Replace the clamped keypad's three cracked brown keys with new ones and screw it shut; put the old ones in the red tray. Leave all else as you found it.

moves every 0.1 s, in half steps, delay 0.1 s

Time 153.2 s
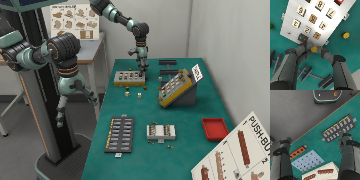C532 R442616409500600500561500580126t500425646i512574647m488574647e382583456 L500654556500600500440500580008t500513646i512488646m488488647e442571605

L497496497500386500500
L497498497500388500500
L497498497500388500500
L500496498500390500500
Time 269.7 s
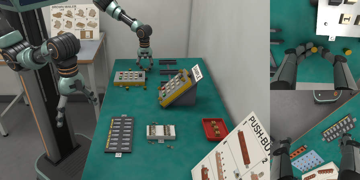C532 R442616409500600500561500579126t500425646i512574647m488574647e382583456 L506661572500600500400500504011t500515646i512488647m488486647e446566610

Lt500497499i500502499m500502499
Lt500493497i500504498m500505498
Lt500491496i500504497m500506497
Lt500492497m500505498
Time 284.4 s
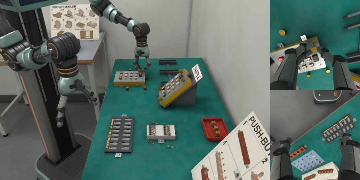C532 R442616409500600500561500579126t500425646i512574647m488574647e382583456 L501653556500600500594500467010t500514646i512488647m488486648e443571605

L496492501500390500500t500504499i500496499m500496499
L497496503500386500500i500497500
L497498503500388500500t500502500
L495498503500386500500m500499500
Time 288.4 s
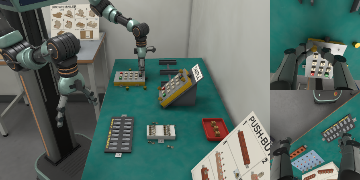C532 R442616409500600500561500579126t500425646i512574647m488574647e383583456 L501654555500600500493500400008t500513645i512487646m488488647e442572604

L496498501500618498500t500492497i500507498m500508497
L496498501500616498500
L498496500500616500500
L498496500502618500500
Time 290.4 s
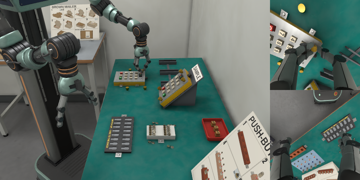C532 R442616409500600500561500579126t500425646i512574647m488574647e382583456 L501654556500600500597500523008t500513645i512488646m488489647e443571605

L499496496500616500500t500491496m500506498
L497496497500584498500
L498496498500538498500
Lt500493497i500505498m500506498
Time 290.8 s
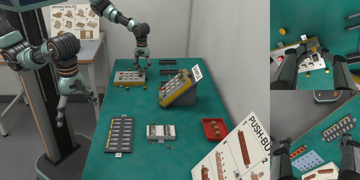C532 R442616409500600500561500579126t500425646i512574647m488574647e383583456 L501654556500600500590500457008t500513645i512488647m488488647e443572605

Lm500505498
Lt500494498i500504498
Lt500497499i500502499m500502499
L498498498500498500500t500501500i500501500m500501500
L498496500500470500500t500502500i500499500m500499500
L498494500500426500500t500503500i500497500m500497500
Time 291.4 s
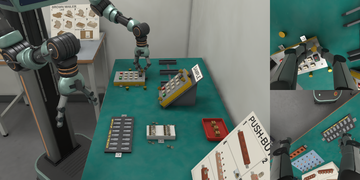C532 R442616409500600500561500579126t500425646i512574647m488574647e382583456 L501654556500600500590500456010t500514645i512487647m488487647e443571605

L498494500500398500500t500504500i500496500m500496500
L497494503500390500500t500503500
L497496503500388500500i500497500
L497498503500386500500i500499500m500498500
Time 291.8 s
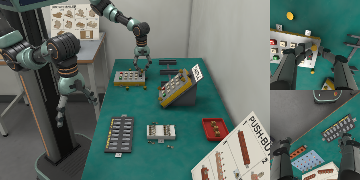C532 R442616409500600500561500579126t500425646i512574647m488574647e382583456 L501653556500600500598500519017t500517645i512484647m488484647e443571605

L495498503500388500500m500499499
L495498503500390500500
L496498501500390500500t500501500
L496498499500390500500
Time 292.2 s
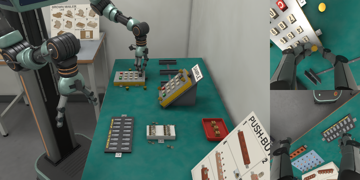C532 R442616409500600500561500579126t500425646i512574647m488574647e382583456 L501653556500600500551500586018t500518645i512482647m488482647e443571606

L496496499500388500500
L496496499498388500500
L496498499498388500500
L498498498500390500500
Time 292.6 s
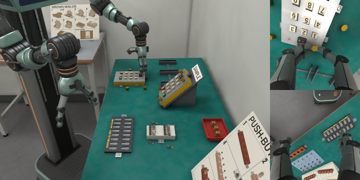C532 R442616409500600500561500579126t500425646i512574647m488574647e382583456 L500653556500600500469500595019t500519646i512482647m488482647e442570606

L498498498500388500500
L498498498500386500500
L496498499500390500500
L497498497500388500500
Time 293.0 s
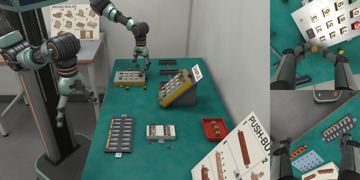C532 R442616409500600500561500579126t500425646i512574647m488574647e382583456 L500653556500600500405500531019t500519646i512482647m488482647e442571606

L497498497500388500500
L500498498500390500500
L500498498500388500500
L498498498500388500500
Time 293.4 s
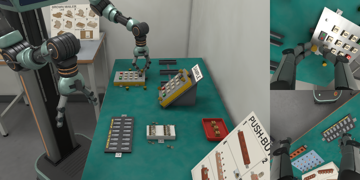C532 R442616409500600500561500579126t500425646i512574647m488574647e382583456 L500653555500600500413500451019t500519646i512482647m488482647e442571605

L498498500500386500500
L500498500500386500500
L500500500500386500500
L500502500500382500500
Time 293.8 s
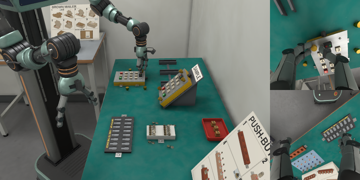C532 R442616409500600500561500579126t500425646i512574647m488574647e382583456 L501653555500600500469500405019t500519646i512482647m488482647e443571605

L500502500500382498500
L500500500500408498500
L498498500500454500500
hold
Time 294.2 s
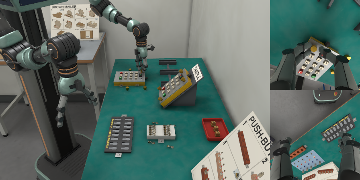C532 R442616409500600500561500579126t500425646i512574647m488574647e382583456 L501653555500600500548499412019t500519646i512482647m488482647e442572604

hold
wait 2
Lt500495500i500506500m500505500
L498498500500502500500
Lt500495500i500506500
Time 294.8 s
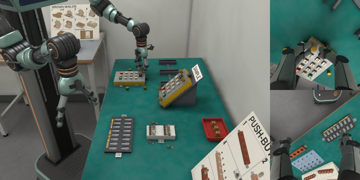C532 R442616409500600500561500579126t500425646i512574647m488574647e382583456 L501653555500600500552500414018t500518646i512483647m488483647e443572604

L498498500500504500500t500495500i500506500m500505500
L498498498500506500500t500499500i500502499m500501500
L498498498500516500500t500496498i500504498m500503499
L498498498500556498500t500493497i500506497m500505498
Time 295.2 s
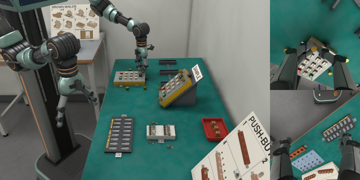C532 R442616409500600500561500579126t500425646i512574647m488574647e382583456 L501653555500600500549500413010t500514646i512488648m488486647e443572604

L496498499500594498500t500491496i500508497m500507497
L496498499500612500500i500507497
L496498499500618500500m500507497
L496498501500616500500
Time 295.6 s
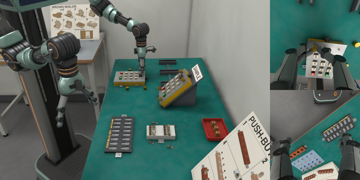C532 R442616409500600500561500579126t500425646i512574647m488574647e383583456 L501654555500600500481500402008t500513645i512489646m488487646e442572604

L496498501500618500500i500506498
L496498501500618500500
L496498501500618498500
L497496503500616498500
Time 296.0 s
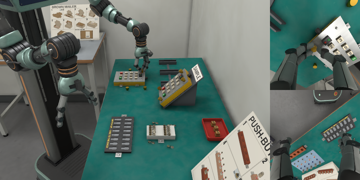C532 R442616409500600500561500579126t500425646i512574647m488574647e382583456 L500654555500600500418500443007t500513645i512489646m488487646e442572604

L498496502500616500500
L498498502502616500500
L498498502500616500500
L500496502500616500500
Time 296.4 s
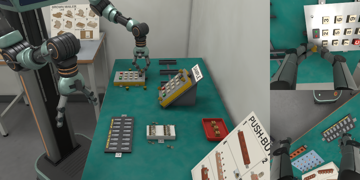C532 R442616409500600500561500579126t500425646i512574647m488574647e382583456 L500654556500600500404500526007t500513645i512490646m488487646e442571605

L500496502500616500500
L500498500500616498500
L500498500500616498500
L502496500500612500500
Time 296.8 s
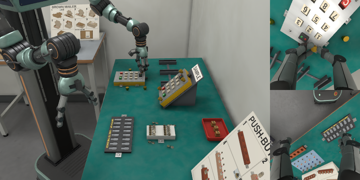C532 R442616409500600500561500579126t500425646i512574647m488574647e383583456 L500654556500600500459500591007t500513645i512490646m488488646e442571605

L502496500502612500500
L502498500502612500500
L502498498500612500500
L500496498500610500500
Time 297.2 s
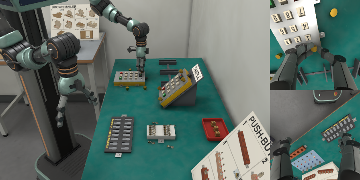C532 R442616409500600500561500579126t500425646i512574647m488574647e383583456 L501654557500600500541500591007t500513645i512490646m488487646e442571605

L500496498500612498500
L499498496500614498500
L499496496500614500500
L499496496500618500500
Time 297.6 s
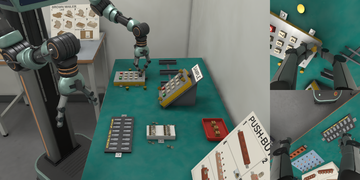C532 R442616409500600500561500579126t500425646i512574647m488574647e383583456 L501654556500600500595500532007t500513645i512489646m488487646e442571605

L499498496500614500500
L497496497500584500500
L498496498500534500500
hold
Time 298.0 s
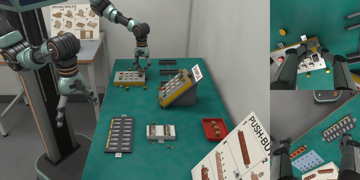C532 R442616409500600500561500579126t500425646i512574647m488574647e383583456 L501654556500600500590500456007t500513645i512489647m488487646e443572604

hold
Lt500495498i500503499m500505499
L498496498500492498500t500499500i500501500m500501500
L498496498500452498500t500501500i500499500m500499500
L498494500500412500500t500503500i500498500m500498500
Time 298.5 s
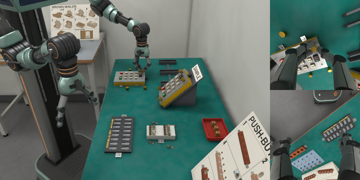C532 R442616409500600500561500579126t500425646i512574647m488574647e382583456 L501654556500600500590500456008t500513645i512489647m488487647e443572605

L496494501500392500500t500504499i500496499m500497499
L496494501500386500500
L496496501500388500500t500502500
L497496503500386500500i500498500
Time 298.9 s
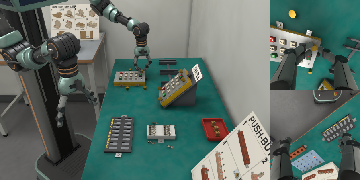C532 R442616409500600500561500579126t500425646i512574647m488574647e382583456 L501653556500600500596500527015t500517645i512485646m488484646e443571605

L495498503500388500500i500497500
L495498503500390500500t500501500
L496498501498388500500i500499500
L496498501498386500500
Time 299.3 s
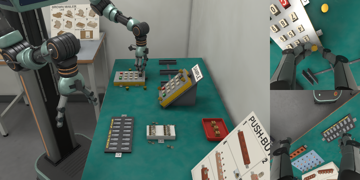C532 R442616409500600500561500579126t500425646i512574647m488574647e382583456 L501653556500600500544500590018t500518645i512483646m488483646e443571606

L496498501500386500500m500500501
L496498499500386500500
L497498497500388500500
L498498498500390500500
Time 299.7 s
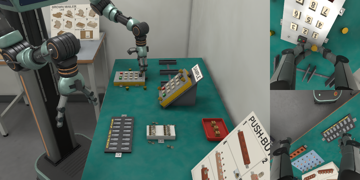C532 R442616409500600500561500579126t500425646i512574647m488574647e382583456 L500653556500600500462500592019t500518645i512483646m488483647e442571606

L496498499500390500500
L496498499500388500500
L497498497500388500500
L499496496500388500500
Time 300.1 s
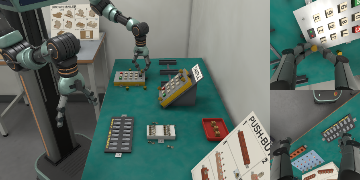C532 R442616409500600500561500579126t500425646i512574647m488574647e382583456 L500653556500600500406500534018t500518645i512483646m488483647e442571606

L498498498500388500500
L498498498500390500500
L498498498500388500500
L500498498500388498500
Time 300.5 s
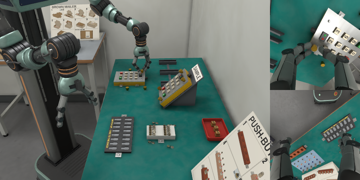C532 R442616409500600500561500579126t500425646i512574647m488574647e382583456 L500653555500600500412500453018t500518645i512483646m488483647e442571605

L500498500500388498500
L500498500500386500500
L500500500500384500500
L500502500500380500500
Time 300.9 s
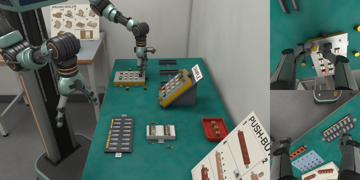C532 R442616409500600500561500579126t500425646i512574647m488574647e382583456 L501653555500600500476500403018t500518645i512483646m488483647e442571605

L500502500500388500500
L500500500500428500500
L498498500500470500500
hold
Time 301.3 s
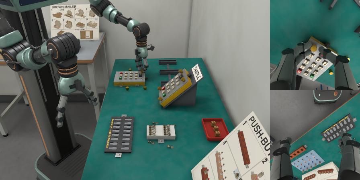C532 R442616409500600500561500579126t500425646i512574647m488574647e382583456 L501653555500600500549500413018t500518645i512483646m488483647e443572604

hold
L498498500t500498501i500502501m500504500
L498498500500502498500t500496501i500504501m500506500
L498498500500504498500i500504500
L498498500500504500500t500495500i500506500m500506500
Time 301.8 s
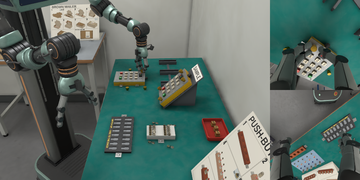C532 R442616409500600500561500579126t500425646i512574647m488574647e382583456 L501653555500600500551500414015t500517646i512484647m488485647e442572604

L498498500500506500500t500494499i500506499m500501499
L498498498500516500500t500499500
L498498498500554500500t500496498i500502499m500505498
L498498498500592500500t500492496i500505497m500509497
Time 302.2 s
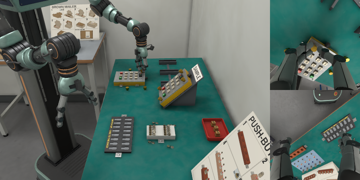C532 R442616409500600500561500579126t500425646i512574647m488574647e382583456 L501653555500600500545500411010t500514646i512488647m488487647e442572604

L496498499500610500500t500490496i500507497m500510497
L496498499500610500500t500490496i500508497m500510497
L496498501500612498500t500489495i500508497m500510496
L496498501500612498500t500488495i500509497m500511496
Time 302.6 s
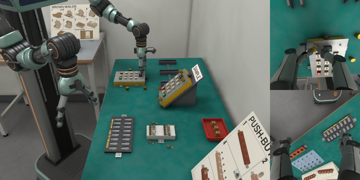C532 R442616409500600500561500579126t500425646i512574647m488574647e383583456 L500654555500600500472500404008t500513645i512488646m488488647e442572604

L496498501500612500500i500508497
L496498501500610500500
L498498500500614500500
L498496502500614500500
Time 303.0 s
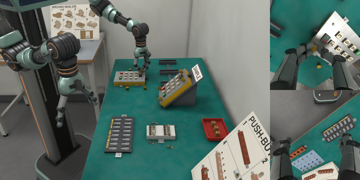C532 R442616409500600500561500579126t500425646i512574647m488574647e383583456 L500654556500600500410500457007t500513645i512489646m488488647e442572605

L498496502500612500500
L498498500500612500500
L498498502500612498500
L500498502500610498500
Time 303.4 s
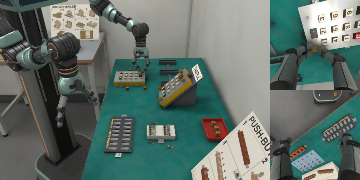C532 R442616409500600500561500579126t500425646i512574647m488574647e383583456 L500654556500600500408500539007t500513645i512489646m488489647e442571605

L500498500502614500500
L500496500502610500500
L500496500500590500500
L500498500500570500500
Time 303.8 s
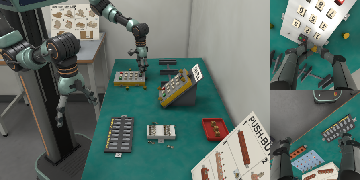C532 R442616409500600500561500579126t500425646i512574647m488574647e383583456 L500654556500600500466500594007t500513645i512489646m488489647e442571605

L500498500500558500500
L500496500500554500500
L500496500500554500500t500490496i500506498m500508497
L500498498500556500500t500491496i500505498m500507497
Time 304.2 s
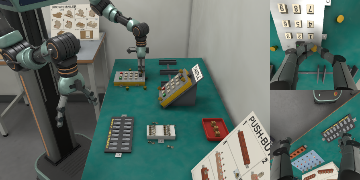C532 R442616409500600500561500579126t500425646i512574647m488574647e383583456 L501654556500600500513500599007t500513645i512489646m488489647e442571605

L500498498500556500500m500508497
L500496498500556498500t500490496i500507498
L500496498500556498500t500488495i500507497m500509497
L500498498502556500500i500508496m500510496
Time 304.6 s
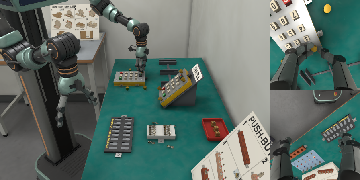C532 R442616409500600500561500579126t500425646i512574647m488574647e383583456 L501654556500600500553500585007t500513645i512489646m488489647e443571605

L500498498502556500500
L500496498500554500500
L500496498500556500500
L500496498500556500500
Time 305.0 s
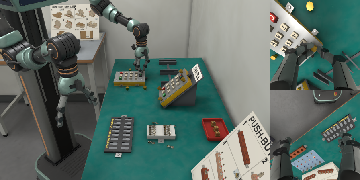C532 R442616409500600500561500579126t500425646i512574647m488574647e383583456 L501654556500600500582500557007t500513645i512489646m488489647e443571605

L498496498500556500500
L498496498500556498500
L498496498500556498500
L498496498500552500500
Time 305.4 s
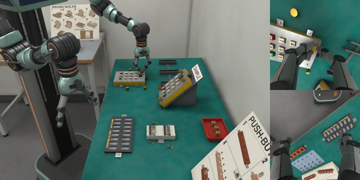C532 R442616409500600500561500579126t500425646i512574647m488574647e383583456 L501654556500600500598500518007t500513645i512489646m488489647e443571605

L498498498500540500500
L498498498500528500500
L498498500500500500500
hold
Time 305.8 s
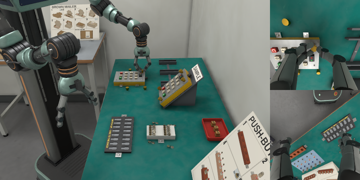C532 R442616409500600500561500579126t500425646i512574647m488574647e382583456 L501654556500600500599500487007t500512645i512489646m488489647e443571605

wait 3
Li500508497
Lt500495498i500504499m500505499
Lt500501500i500499500m500499500
Lt500502500i500498500m500498500
Lt500503500i500497500m500497500
Lt500504500i500496500m500496500
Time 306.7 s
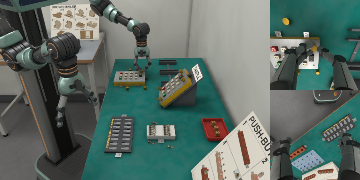C532 R442616409500600500561500579126t500425646i512574647m488574647e382583456 L501654556500600500600500492010t500514646i512487646m488487647e443571605

Lt500505500i500494500m500493500
Li500493500m500494499
Li500497500m500496499
Lm500499500
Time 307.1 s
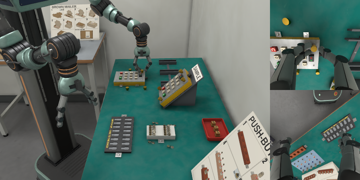C532 R442616409500600500561500579126t500425646i512574647m488574647e382583456 L501654556500600500600500492020t500519646i512482646m488482647e443571605

Lt500501500
L498496498
L498492498
L498488500
L496486501
